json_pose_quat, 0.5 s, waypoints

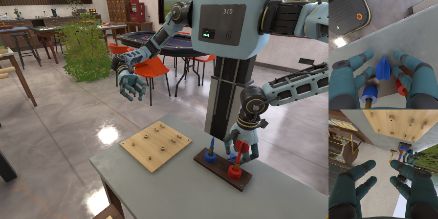R 469 -128 166, 25 90 -36, -94 14 -30, 25, tips 19 -21 131, 19 21 131, -19 21 131, -19 -21 131. L 347 273 25, -1 0 -100, 39 92 0, 35, tips 19 26 131, 19 -25 131, -19 -26 131, -19 26 131. Base. Camera 828 403 487, -59 -61 -53, -71 70 -2
{"right": {"position": [0.469, -0.128, 0.166], "rotation": [0.498, -0.600, 0.568, 0.264], "gripper": 0.025, "thumb": [0.019, -0.021, 0.131], "index": [0.019, 0.021, 0.131], "middle": [-0.019, 0.021, 0.131], "ring": [-0.019, -0.021, 0.131]}, "left": {"position": [0.347, 0.273, 0.025], "rotation": [0.008, -0.197, -0.980, -0.001], "gripper": 0.035, "thumb": [0.019, 0.026, 0.131], "index": [0.019, -0.025, 0.131], "middle": [-0.019, -0.026, 0.131], "ring": [-0.019, 0.026, 0.131]}, "base": [0.000, 0.000, 0.000]}

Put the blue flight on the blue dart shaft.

{"right": {"position": [0.470, -0.129, 0.166], "gripper": 0.026, "thumb": [0.019, -0.022, 0.131], "index": [0.019, 0.020, 0.131]}, "left": {"position": [0.347, 0.273, 0.024], "rotation": [0.010, -0.191, -0.982, 0.001], "gripper": 0.025, "thumb": [0.019, 0.021, 0.131], "index": [0.019, -0.020, 0.131], "middle": [-0.019, -0.021, 0.131], "ring": [-0.019, 0.021, 0.131]}}
